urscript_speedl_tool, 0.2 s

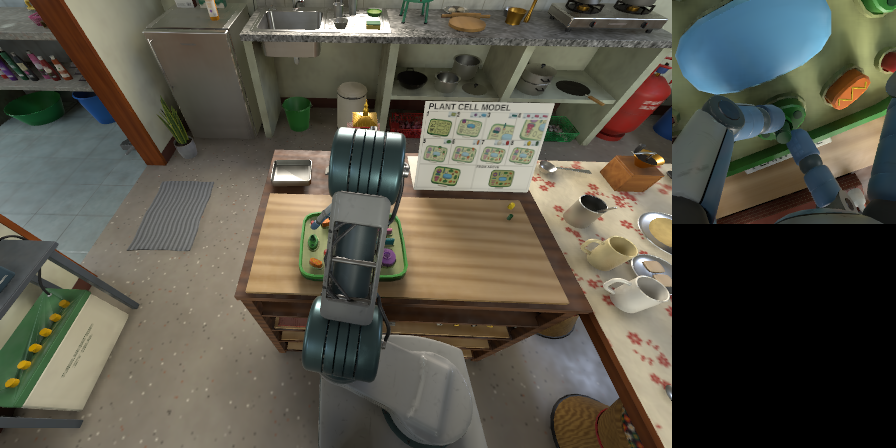R 37 674 532, -12 99 5, -39 -10 91, 10, tips 0 -13 157, 112 0 148, 0 16 157, -111 0 148. Base. Camera 742, 0 80 60, 100 0 0

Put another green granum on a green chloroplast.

speedl(in_tool([0.002, 0.000, -0.013, 0.00, 0.00, 0.00]), a=5)
rq_move(225)
set_thumb([0.000, -0.019, 0.000])
set_index([0.000, 0.000, 0.000])
set_middle([0.000, 0.016, 0.000])
set_ring([0.000, 0.000, 0.000])
set_base([0.000, 0.000, 0.00])
